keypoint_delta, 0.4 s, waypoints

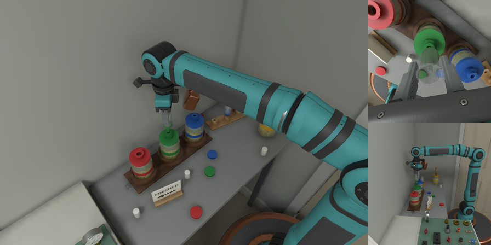R -72 568 558, 0 100 0, 3 0 100, 34. Camera 1595, -1 73 68, 100 2 0

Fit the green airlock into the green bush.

R500526499502499536500499467
